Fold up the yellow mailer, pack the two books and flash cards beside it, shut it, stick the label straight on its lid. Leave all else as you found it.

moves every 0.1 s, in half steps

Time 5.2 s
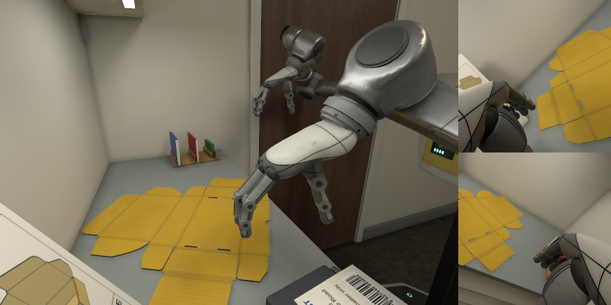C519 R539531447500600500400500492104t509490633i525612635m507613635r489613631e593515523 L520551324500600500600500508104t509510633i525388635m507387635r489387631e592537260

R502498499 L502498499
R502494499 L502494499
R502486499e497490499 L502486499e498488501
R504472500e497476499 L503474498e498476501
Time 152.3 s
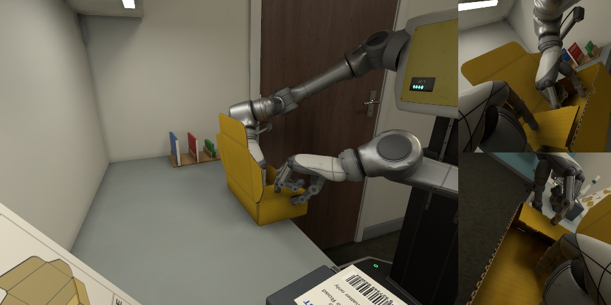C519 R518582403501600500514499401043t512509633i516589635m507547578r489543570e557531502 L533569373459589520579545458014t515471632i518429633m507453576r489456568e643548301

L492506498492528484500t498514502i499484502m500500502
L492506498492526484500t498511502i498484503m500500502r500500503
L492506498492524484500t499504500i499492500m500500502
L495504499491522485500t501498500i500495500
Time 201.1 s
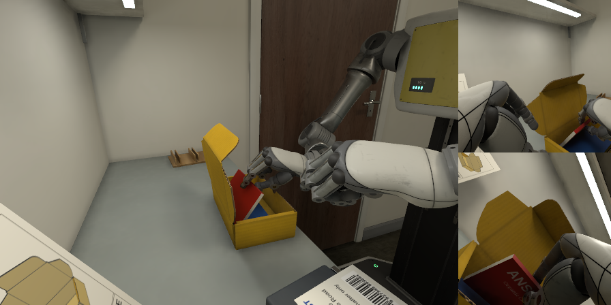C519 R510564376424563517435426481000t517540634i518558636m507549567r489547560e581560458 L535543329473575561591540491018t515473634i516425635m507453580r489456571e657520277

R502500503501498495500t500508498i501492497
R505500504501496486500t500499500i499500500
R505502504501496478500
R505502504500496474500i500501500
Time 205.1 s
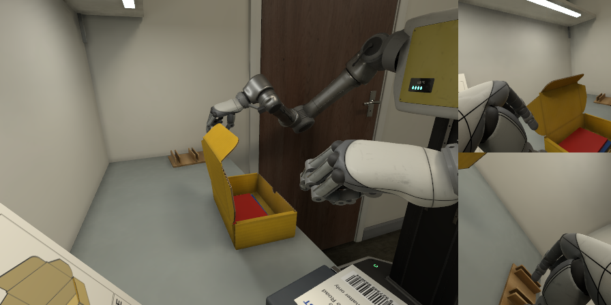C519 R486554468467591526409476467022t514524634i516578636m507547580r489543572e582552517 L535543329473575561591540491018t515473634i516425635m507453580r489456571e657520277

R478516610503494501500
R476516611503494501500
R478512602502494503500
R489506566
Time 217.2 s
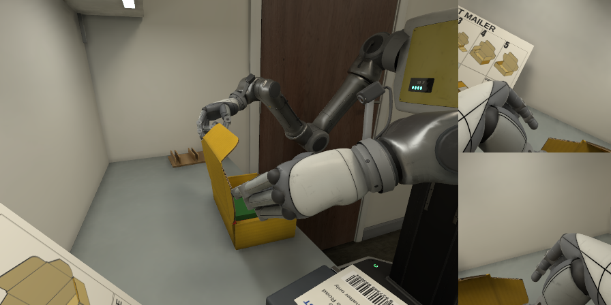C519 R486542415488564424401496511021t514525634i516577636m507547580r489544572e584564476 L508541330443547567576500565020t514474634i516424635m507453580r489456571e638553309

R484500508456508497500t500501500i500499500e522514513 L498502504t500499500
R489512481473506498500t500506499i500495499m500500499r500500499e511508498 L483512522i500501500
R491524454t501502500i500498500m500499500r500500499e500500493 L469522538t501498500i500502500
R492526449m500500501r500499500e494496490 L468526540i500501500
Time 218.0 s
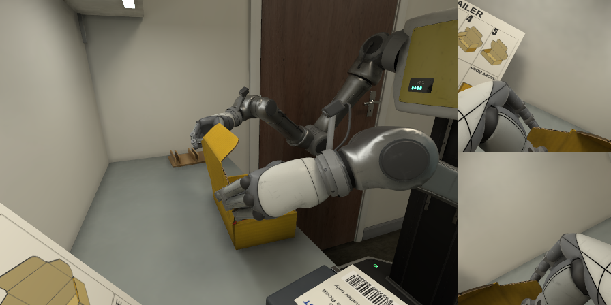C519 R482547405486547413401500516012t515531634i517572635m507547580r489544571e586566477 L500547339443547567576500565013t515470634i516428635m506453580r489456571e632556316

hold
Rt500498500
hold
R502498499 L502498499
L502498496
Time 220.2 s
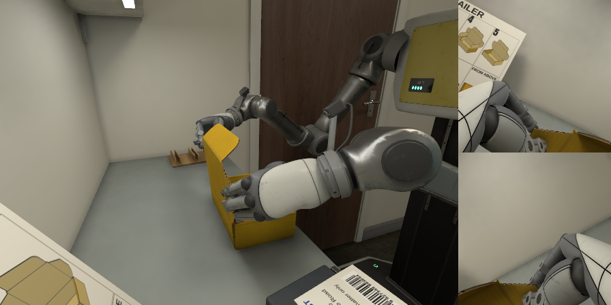C519 R482547405487547413401501516000t517539635i520553635m507547577r489543569e586566477 L501547338443547567576500565000t517460635i518441636m507453580r489456572e632556316

Rt503525490m500500497r500500497 Lt501492497i502509496m500500498r500500498
Rt502521492i501482491m500500497r500500497 Lt502483493i503517492m500500496r500500497
R505496501498504501500t502519493i500480491m500500497r500500497 L505498504498496501500t503475490i503518491r500500497
R519496500500516500500t502519493i501480491m500500497r500501497e521512485 L518496510498482501500t503476490i503515492m500500497r500500497
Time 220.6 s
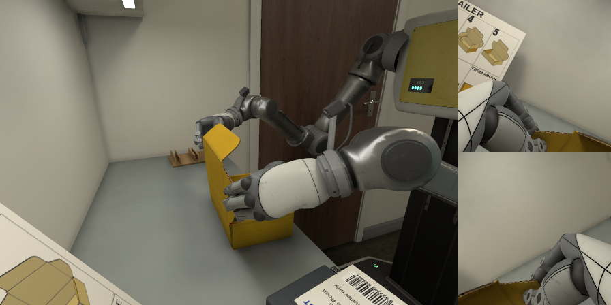C519 R482547405485547413401500517000t517542634i519556635m507547573r489543565e587566476 L501547338442547566575500566000t517460634i519446635m507453577r489456569e632556317

R532496499500528500500t502519492m500500497r500501497e536520478 L530494515501470502500t503477491i503518492m500500497r500500497
R534494498498530501500t503520492m500500497r500501497e536520478 L529494517501470502500t502479492i502520491m500500497r500500497
R529494494498524501500e527514483 L520496518501476502500t502480492m500500497r500500497
R523498491498522501500t503519492m500501498r500501498e520510487 L515498521502478503500t502480493i504521491m500500497r500499497
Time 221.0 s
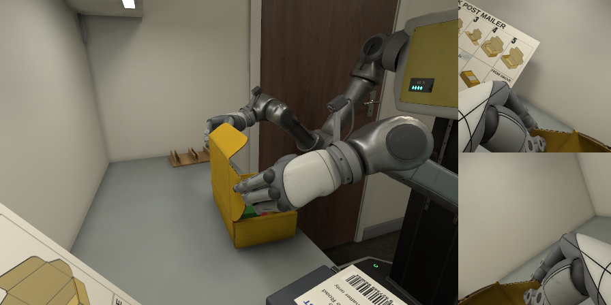C519 R487546405469546417406500535000t517542634i520556635m507547569r489545562e594570473 L505546340430547554561500579000t517457633i518444635m507453573r489456565e635564330

R523500488497522502500e521510485 L513500525502476503500t502481493m500500497r500499497e502520550
R531500481497528502500e525510475 L514498534502472503500t502481493m500500497r500499497e501514539
R535498474495534503500t503518493m500501499r500501499e526508465 L516498542503468505500t501482493m500499497e497510542
R534498467493534504500e524506459 L514500543504466507500t501482493r500499498e493510546
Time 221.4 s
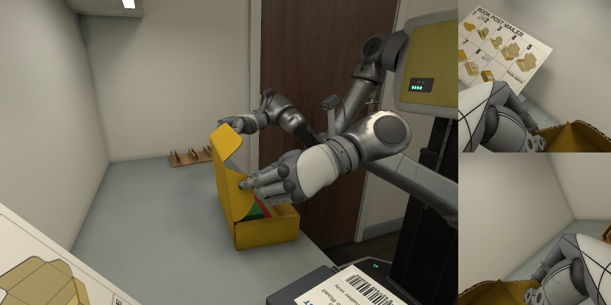C519 R492546403451544425416500554000t517544633i519557636m507548568r489546560e599572469 L508547344419545538543500590000t517457634i518443636m507452569r489455561e636568339

R531502467491532505500e522506459 L510502543504468510500t501481492e490508546
R527506467493528507500e517504466 L505504544504472510500t502480492r499499499e490504537
R527506472493522507500e511502484 L508506540502478511500t502481492e495502519
R535512484490510511500e512506516 L520514532504490514500t502481492e516506495
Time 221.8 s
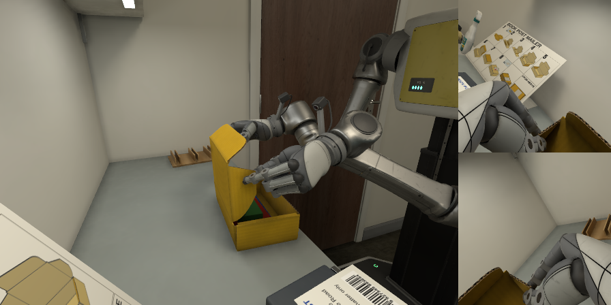C519 R496547399434538435430500571000t517542634i519557636m507549567r489546560e603573463 L510547350410538519521500598000t517457634i517441636m507452568r489454560e635570346

R539520495487502513500e517512543 L531522528506500517500t502481492i505524489e537512480
R539528499487498513500e517512555 L535528523504504518500t502481492e547518485
R537532499487496513500e515510559 L531532521504504518500t502481492e550520498
R532538499487494513500e515508554 L528538518506506517500t502481492
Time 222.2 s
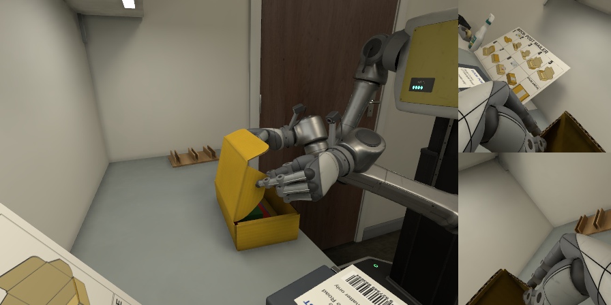C519 R504551400429525434432500573000t517542634i519559636m507549567r489546560e608576474 L517551353405525518518501598000t517458634i517440636m507452568r488454560e645573344

R528540499487494513500e521508541 L524540516506506517500t502480492
R522542498489496509500e526508527 L520540514505504516500t502480492
R518542498491496508500 L515538512504504514500t502480492
R515542498493496507500 L512538512504506510500t502480492
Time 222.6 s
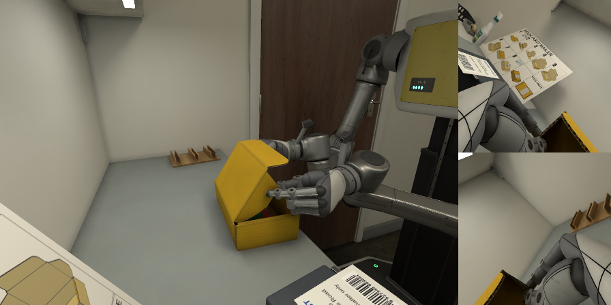C519 R509557402427512432432500573000t517543634i520559636m507549567r489546560e613578480 L522558354402512518518501598000t517458634i517441636m507452568r488454560e654576346

R510538496493496504500 L511534510502506508500t502479492
R505524497 L505520509t501479492
Lt501479492
R501508495 Lt501479492
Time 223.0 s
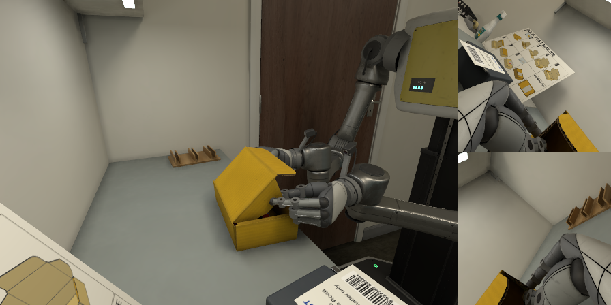C519 R510561402427507432432500573000t517542634i520559636m507549567r489546560e616578482 L524562355402508519519501598000t517459634i517441636m507452568r488454560e657577346

L499500505t501479492
R500506493 Lt501479492
R502504485 Lt501479492
R504502479t505518493i503476489 Lt501479492
R504504479 Lt501479492
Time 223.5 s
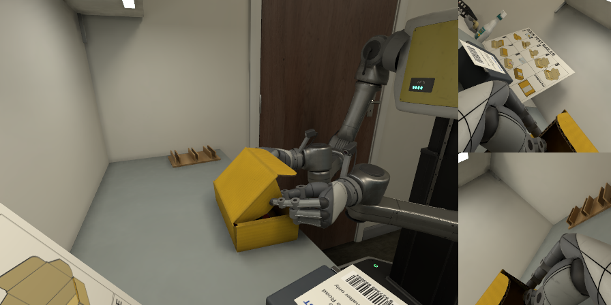C519 R511561401427507432432500573000t517542634i518559636m507549567r489546560e616578481 L524562355402509519519501598000t517459634i517441636m507452568r488454560e657577346

R504506484t505518493i504476489 Lt501479492
Rt505518493 Lt501479492
Lt501479491
Lt501479491
Lt501479491
R502506492 L499498505t501479492
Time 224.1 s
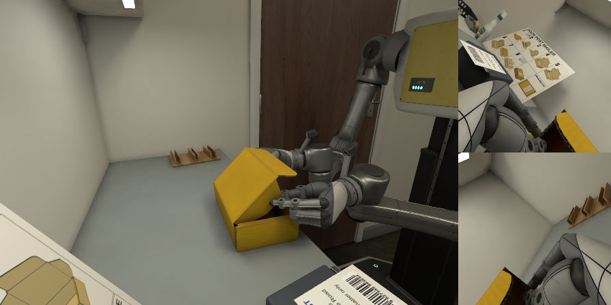C519 R511561400427508432432500573000t517542634i517560636m507549567r489546560e616579480 L524562355402509519519501598000t517459634i517441636m507452568r488454560e657577346

R502506499 L503496493t501479492
R500506504 L508494483t500485495i503518493
R502506503 L507494489t500496499i501505499
Lt500501500i500498500
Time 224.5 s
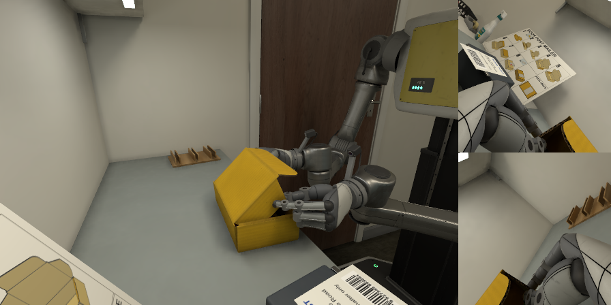C519 R511561401427508432432500573000t517542634i517559636m507549567r489546560e616579481 L525562352402509519520501598000t517458634i517442636m507452568r488454560e658577344

R503506498 Lt500502500
Lt500502500i500498500
Lt500502500
Lt499504500i499497500
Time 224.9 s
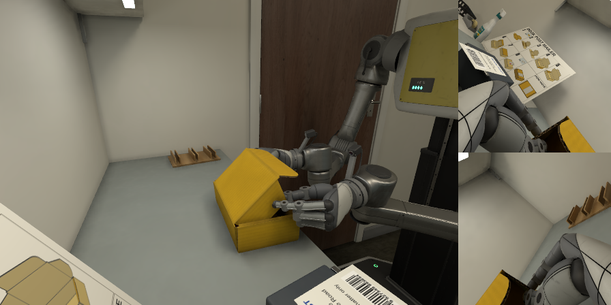C519 R511562401428508432431500573000t517542634i517559636m507549567r489546560e616579481 L525562352403509520521500598000t517461634i517438636m507452568r488454560e659577344

Lt499507500i499492499m500501503r500501504
Lt499509500i499488498m500500505r500501506
Li499491499m500503506r501501506
Lt500502500i500497500m500501507r501501506
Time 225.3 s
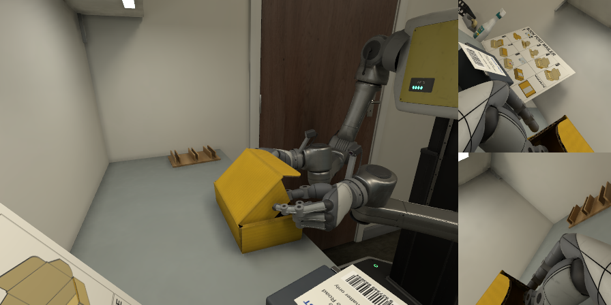C519 R511562401428508431431500573000t517542634i518558636m507549567r489546560e616579481 L525562352403509521521500598013t515470634i516427635m507453573r489455566e658577344

Li500502500m500500506r500501505
L510498501t500501500i500501500r500501504
L541496510e531504497
L566492511499504498500t500503500i500498500m499500502e556508496
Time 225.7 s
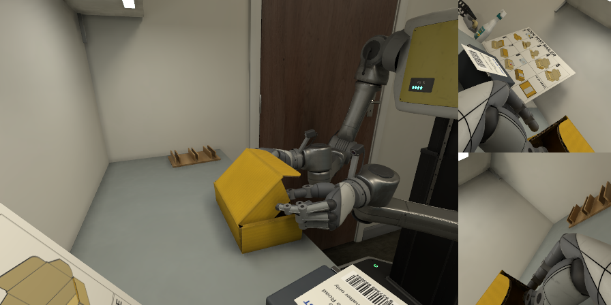C519 R511562401428508431431500572000t517542634i518558636m507549567r489546560e616578481 L528562353403509521521500598014t515470634i516428635m507453579r489456571e662578344

L558480491493514485500t500503500i500498500e554504481
L534468472486526473500t500503500i500498500m500500501e529486436
L519462465483534468500t500503500i500496500e501462382
L510462470483536468500i500497500e480438355
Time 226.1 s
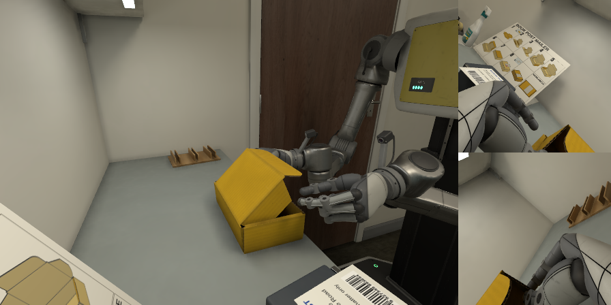C519 R511562401428508431431500572000t517542634i518558636m507549567r489546560e616578481 L537557350410527535537503593018t515474634i517425635m507453580r489456571e669575330

L504460479482534467500t499505500i499495500
L493456485481534465500t500503500i500498500
L484454493483534464500t499505500i500496500
L476450498483534464500t500502500i500498500
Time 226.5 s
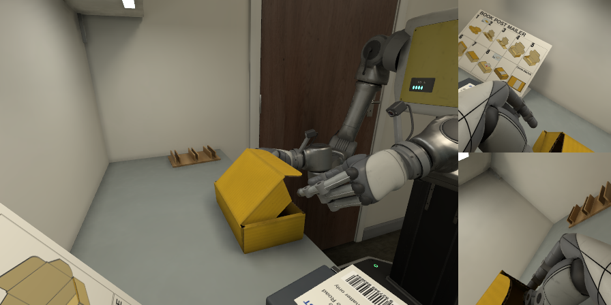C519 R511562400428508431431500572000t517542634i518558636m507549567r489546560e616578481 L536549347431552550560503580025t514478634i516421635m507453580r489456571e658556302

L474452504481534465500t499505500i500495500e416372408
L472456508482534467500t500502500i500498500
L469464514484534465500t499504500i500496500
L464470522483534464500t500502500i500499500
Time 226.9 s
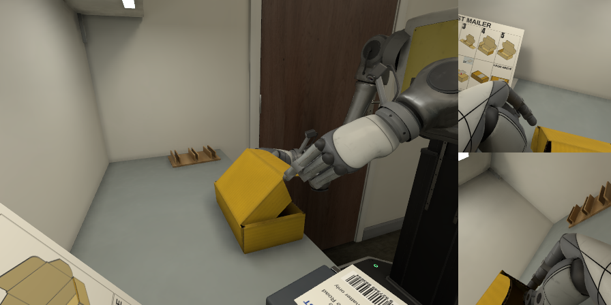C519 R511562400428508431431500572000t517542634i518558636m507549567r489546560e616578481 L531542349460572556578495563031t513482634i516416635m507453580r489456571e641531288

L460480531481534465500t499505500i500495500
L458488542482534467500t500501500i500498500
L456494548482534467500t499504500i500496500
L458498549482534467500t500501500i500499500
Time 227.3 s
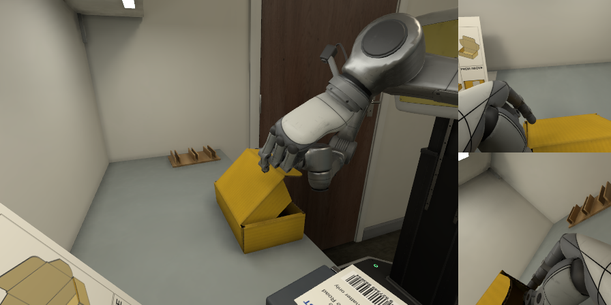C519 R511562400428508431431500572000t517542634i518557636m507549567r489546560e617578481 L524540356494586551588480543036t513485634i516413635m507453580r489456571e621513290

L462504549484530470500t499505500i500495500
L466510549487524475500t499507500i500493500
L476526550492514486500t499510500i500490500
L485534544t498510500i500490500
